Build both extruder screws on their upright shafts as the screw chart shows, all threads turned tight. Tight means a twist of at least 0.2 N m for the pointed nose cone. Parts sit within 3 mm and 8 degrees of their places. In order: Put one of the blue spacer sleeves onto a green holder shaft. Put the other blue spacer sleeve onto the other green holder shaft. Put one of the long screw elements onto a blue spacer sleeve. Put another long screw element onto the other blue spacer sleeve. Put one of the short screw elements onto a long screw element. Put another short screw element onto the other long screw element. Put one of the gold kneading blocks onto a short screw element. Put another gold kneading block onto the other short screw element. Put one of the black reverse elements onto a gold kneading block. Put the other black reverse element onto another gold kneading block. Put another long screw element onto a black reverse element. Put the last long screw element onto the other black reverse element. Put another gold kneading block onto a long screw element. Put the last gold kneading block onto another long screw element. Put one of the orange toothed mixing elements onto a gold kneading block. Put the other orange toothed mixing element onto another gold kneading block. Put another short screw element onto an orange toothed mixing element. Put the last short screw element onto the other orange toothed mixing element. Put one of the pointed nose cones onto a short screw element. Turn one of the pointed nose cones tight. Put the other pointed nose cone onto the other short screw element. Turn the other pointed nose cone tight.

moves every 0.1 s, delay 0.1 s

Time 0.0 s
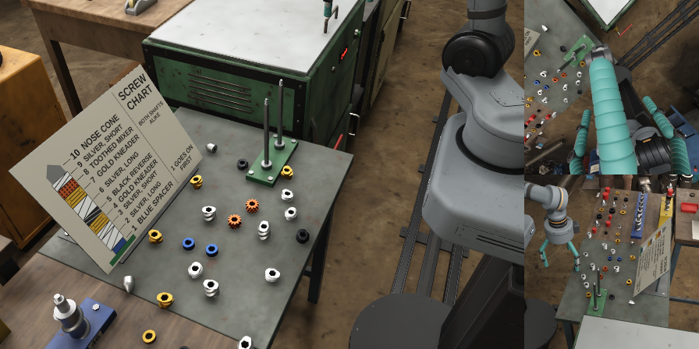C544 R544601493499600501542500591128e589535456

hold
B500505503
B500518511
B500534521
B501545527
B502548528
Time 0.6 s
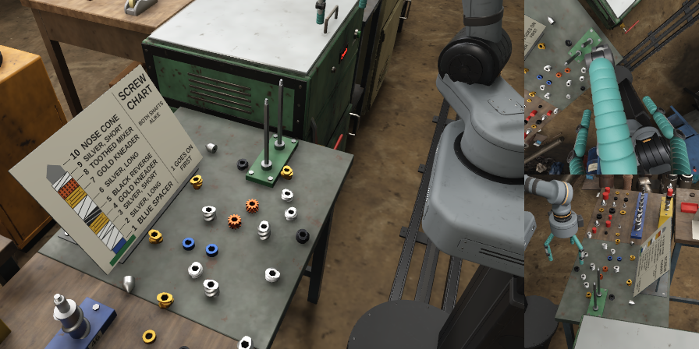C544 R534601477499600500537500593128e581535443

B502541524
B501526517
B501509507
hold
hold
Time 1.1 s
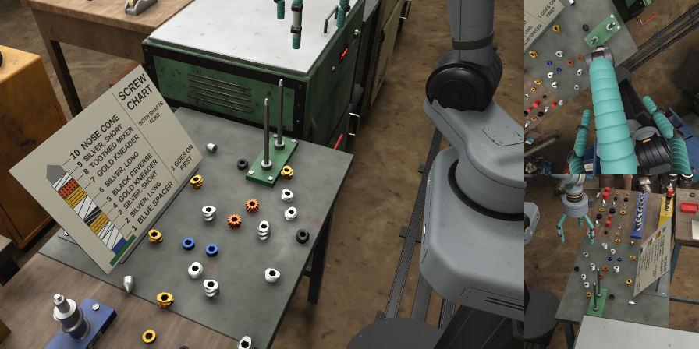C544 R524601462500600501532499595128e573535430

hold
hold
hold
hold
hold
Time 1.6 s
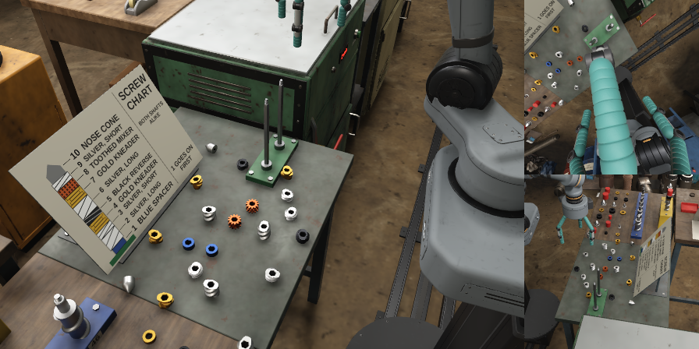C544 R524601462499600501532500595128e574535430

hold
R495507494500497500496
R490516488500493500488
R483527482500488500500
R478534476500485500485
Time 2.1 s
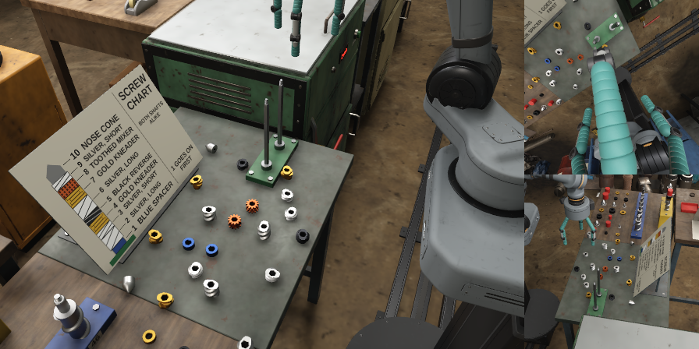C544 R520608458500600500523500597116e572535429

R476538473500483500500
R475539472500482500486
R474540471500482501500
R474540471500482501486
R474540471500482501500
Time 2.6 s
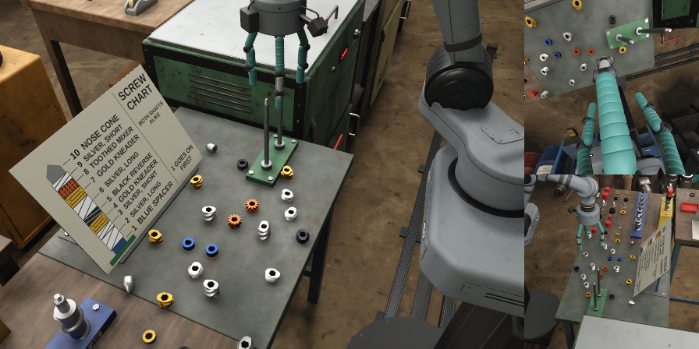C544 R507629443500600501490499599095e560538426

R474540472499482501485
R474541472499482501500
R474540472500482501486
R474540472500482501500
R474540472500482501486
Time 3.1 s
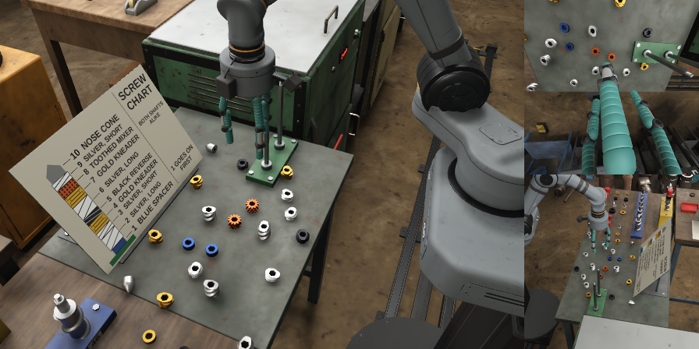C544 R494649429501600500461500592073e545544423

R474540472500482501500
R474540472499482501486e467528487
R474540472499482501500
R474541473500482501486
R474541472500482501500
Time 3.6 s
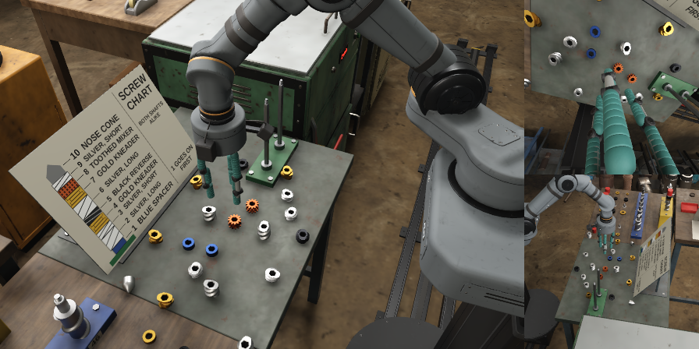C544 R479673412501600500430501572050e522561413

R475543474500483501493
R482545482500488501500
R490545490499493502500
R495537496499497502500
R498526499
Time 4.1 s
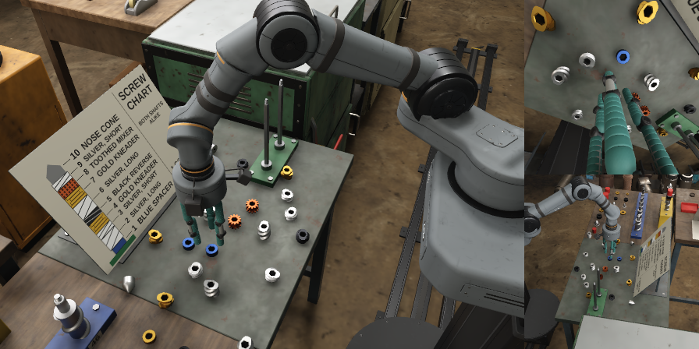C544 R471696404501600500418501557043e509578407

R499513501
hold
hold
hold
R500506498
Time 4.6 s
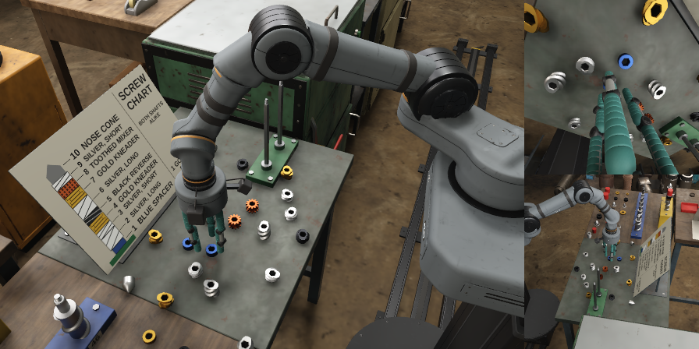C544 R471699404500600500418500557043e508580407

R499511497
R499509497
hold
hold
hold
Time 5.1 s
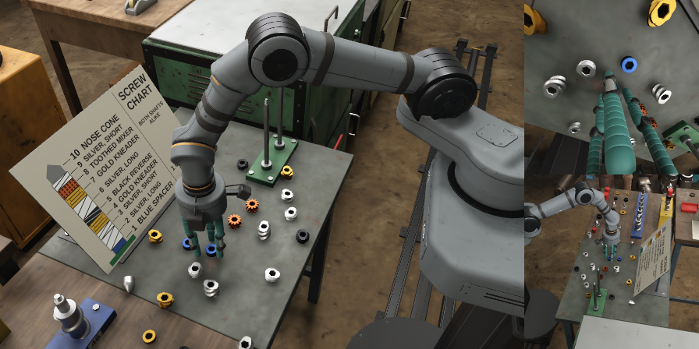C544 R470702403500600500418500557043e507583406

R500501500
R500502500
R500503500
R500504500
R500504500
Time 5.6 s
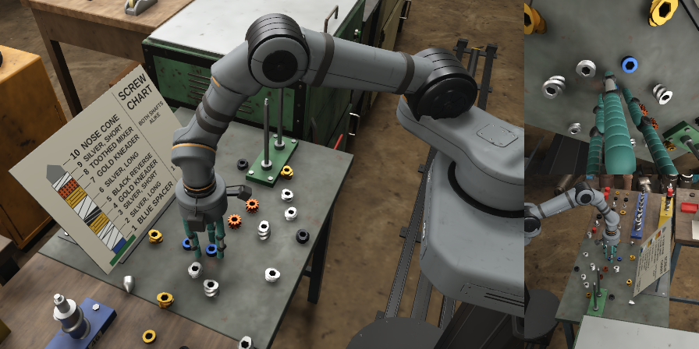C544 R471703403500600500418500557043e507584406

R499504500
R499504500
R500504500
R500500500
hold
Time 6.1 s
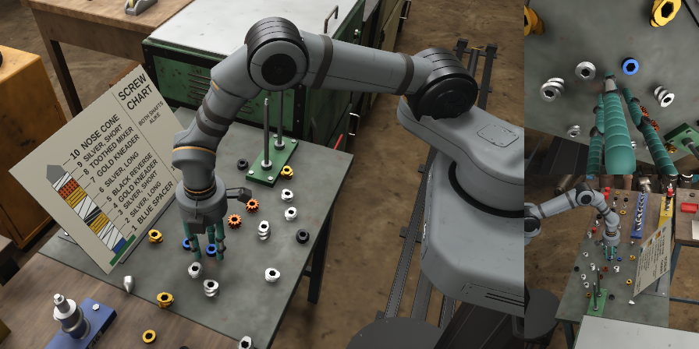C544 R470705403499600500418500557043e507585406

R500500500
hold
hold
hold
R501499501
R502498501500499500481
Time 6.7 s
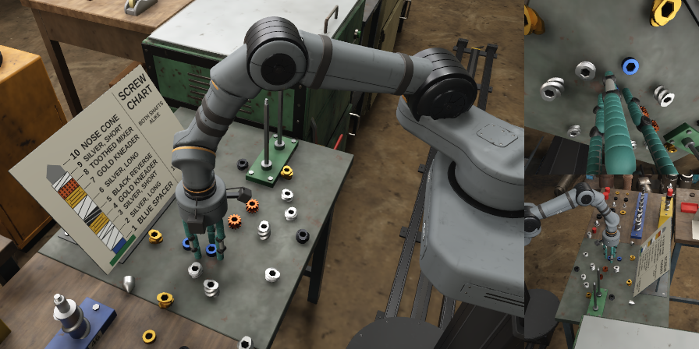C544 R471704403500600500418500557043e507584406

hold
hold
hold
hold
hold
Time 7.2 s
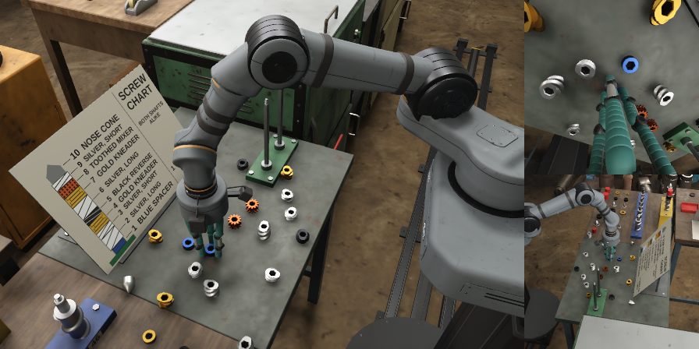C544 R471704403500600500417500556027e507584406

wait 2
R500489501
R501477502
R503464506500501500500
R506457512500502500500
R511456523500503499500
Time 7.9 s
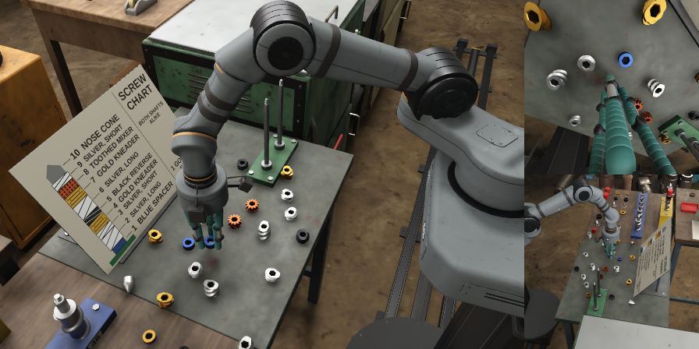C544 R472692405499600500418499557027e512573409

R515459533500504499500
R517462538500504499500
R518463538500504499500
R518463538500504499500
R518463538501505499500
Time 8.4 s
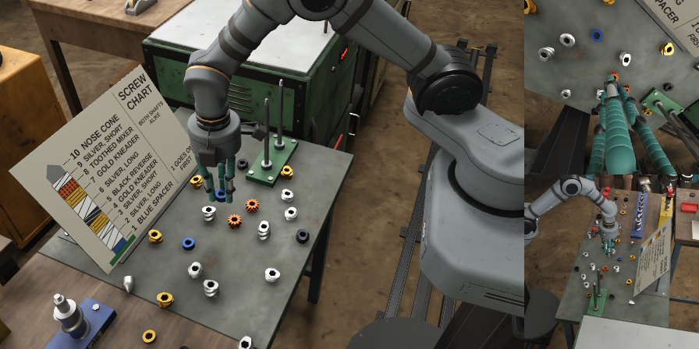C544 R480671423499600500422500563027e526557421

R517463539501505499500
R518464539500504499500
R517464538500504499500
R517464539500505499500
R518465540500505500500
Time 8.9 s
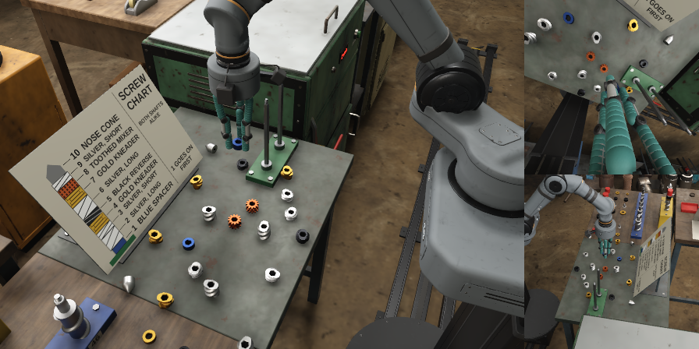C544 R489653441500600500427500568027e538549428

R519466541500504500500
R519468543501504499500
R519472544501505499500
R520479546500506499500
R522485548500506500500
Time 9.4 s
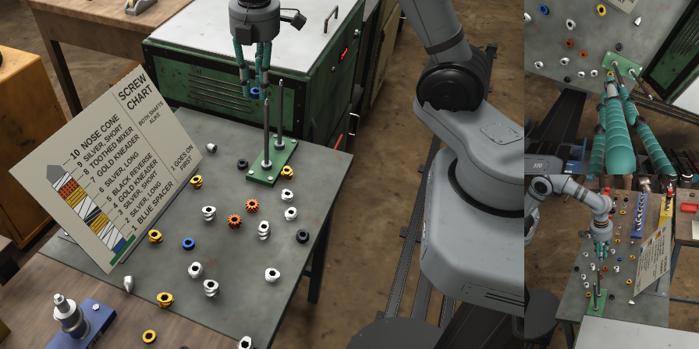C544 R500634466500600500434500575027e550545439

R522492549500505500500
R521498545500505500500
R516502535501504499500
R510503523501502499500e504508514
R504502510501501500500
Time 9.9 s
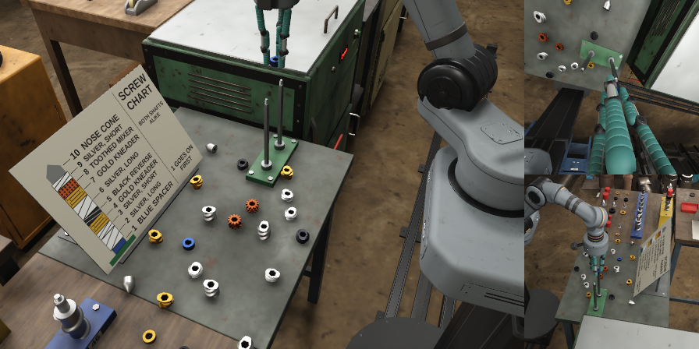C544 R511631488500600500441501580027e554549450

hold
R500500500
hold
R500501500
R501505499
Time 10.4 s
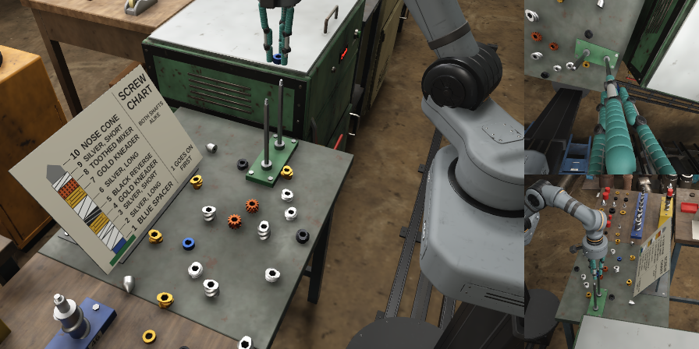C544 R512632490500600500441500581027e554549451

R503511498
R503518498
R504521499500501500500
R502519499
R501514499
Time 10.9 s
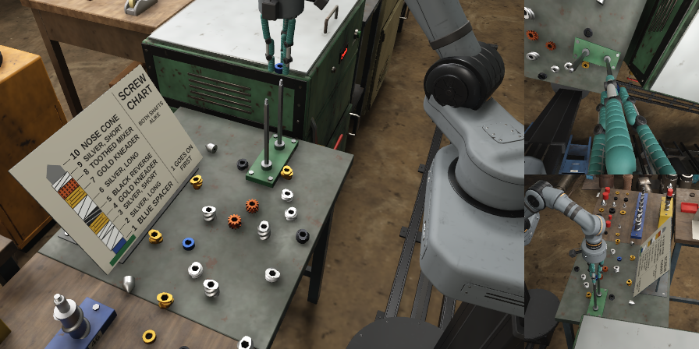C544 R513640489500600500442500581027e555550451

hold
R501502500
hold
hold
hold
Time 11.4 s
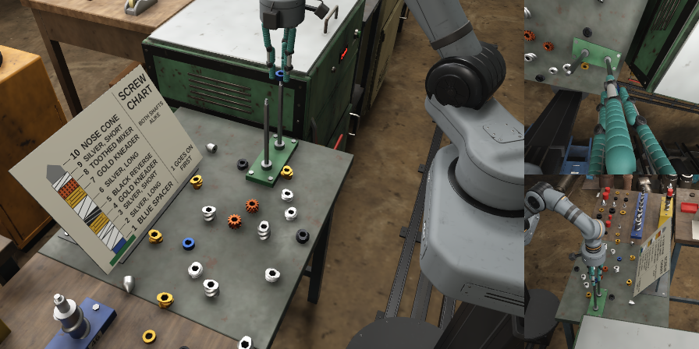C544 R513643489500600500442500581027e555551452

R499502500
R499504500
R500505500
R500505500
R500505500
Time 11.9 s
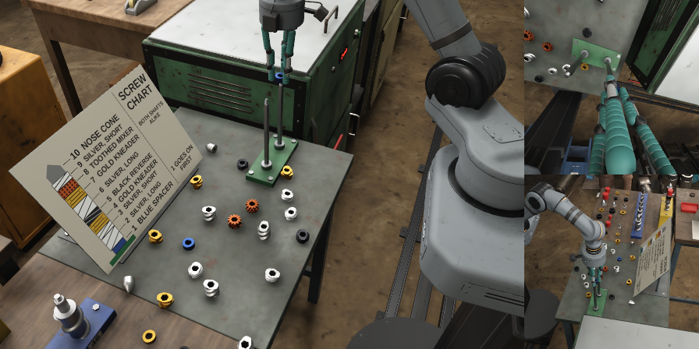C544 R513645489500600500442500581027e554551452

R500505500
R500505500
R500505500
R500505500
R500505500
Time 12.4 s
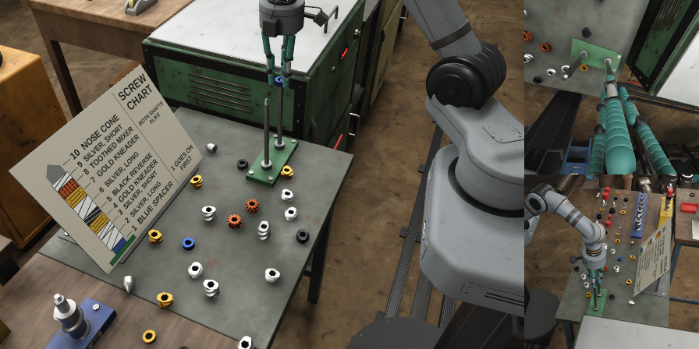C544 R513648490500600500442500581027e553552453

R500505500
R500505500
R499505500
R499505500
hold
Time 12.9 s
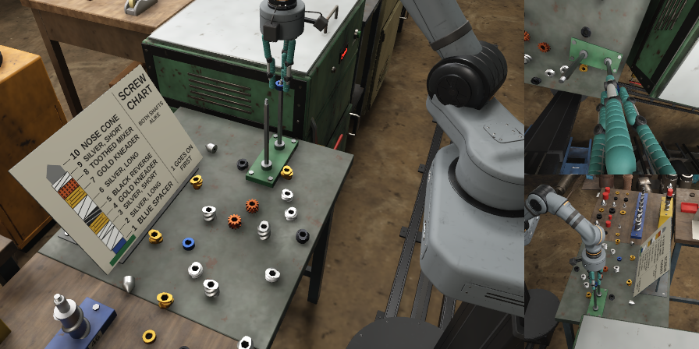C544 R513650489500600500442500581027e553553453

hold
hold
R499506500
R500512500
R500514500
R500512500
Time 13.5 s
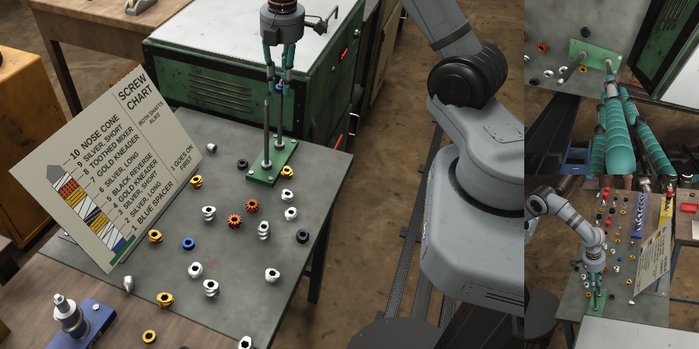C544 R513654489500600500442500581027e552554454

R501509500505500503500
R501506500510500507500
R502503500513500510500
R502502500514500510500
R502504500514500509500
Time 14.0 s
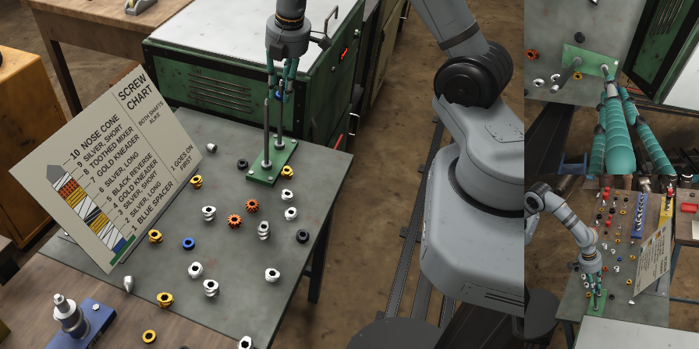C544 R514658489491599513442484580027e557550450

R502504501512500508500e514495488
R502505500511500508500e516503490
R502506500510500507500
R502508499505499505500
R501511499499500501500
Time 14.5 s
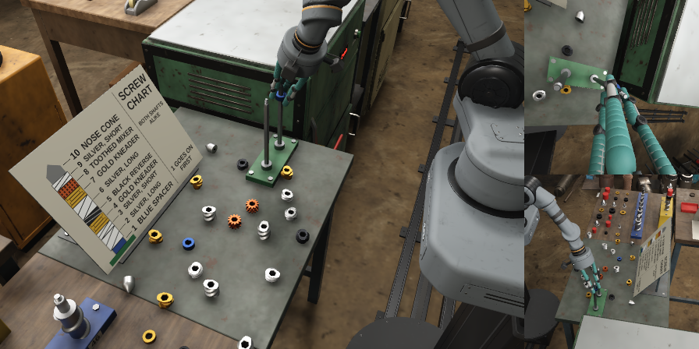C544 R514659489474589538448454572029e568550442

R501516499497500497500
R501519499497500497500
R502525499
R502534499
R502541499500501499500
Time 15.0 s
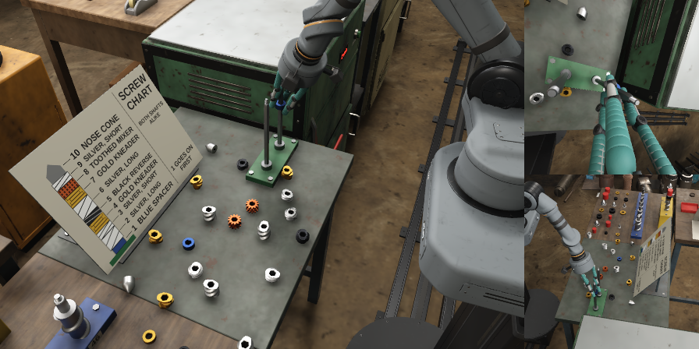C544 R514669489474590535447457573029e564558445

R502543499
R502541499
R502537499
R502531499
R502523499
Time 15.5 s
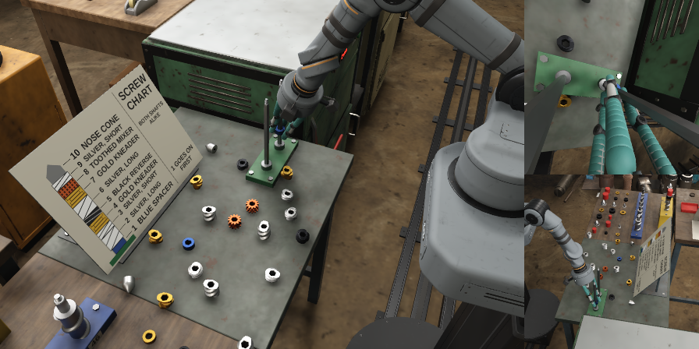C544 R514688489475590535447457573029e562574446

R502513499
R502506498
hold
hold
R500500500500500500500
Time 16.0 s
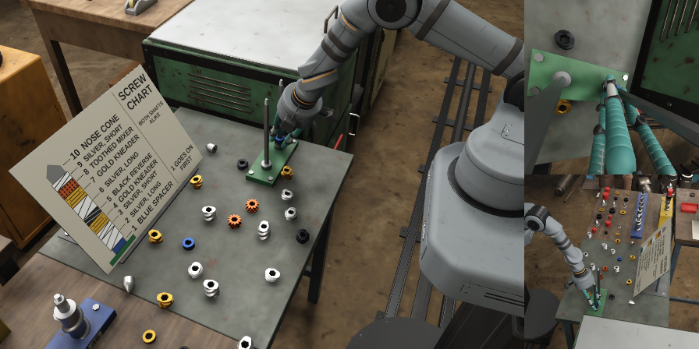C544 R514694489475590535447457573029e562580446

hold
hold
hold
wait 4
R500500500500500500514
hold
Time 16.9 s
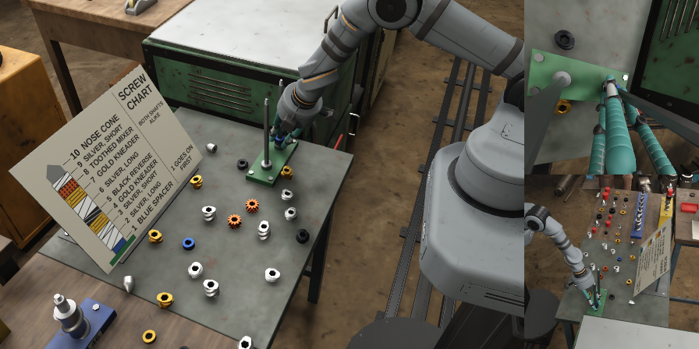C544 R514694489475590535447457573031e562580446

hold
hold
hold
R502495498500500499500
R505486494
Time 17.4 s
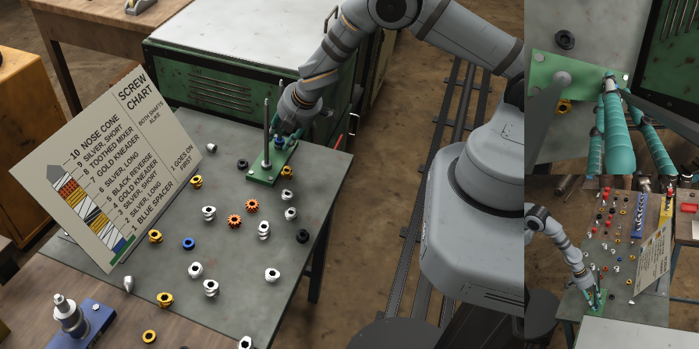C544 R514694489475590535447457573043e562580446

R505473494
R504460496
R501454500498500498500
R499453503496500496500e491450507
R497457504494500495500e490455506
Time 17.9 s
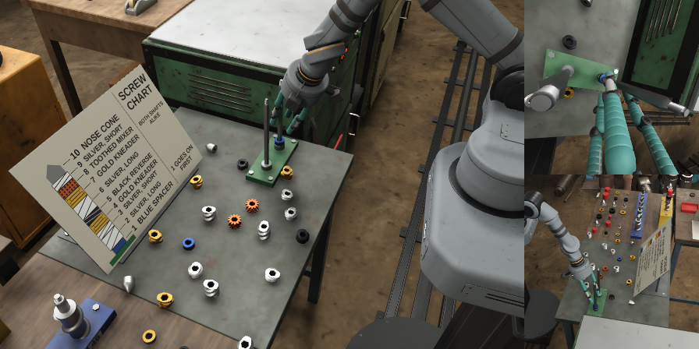C544 R516673487477592533446460574043e563558446

R498464502493500494500
R499470500492500493500
R498472499492500493500
R498465500490500492500
R498455501487500490500
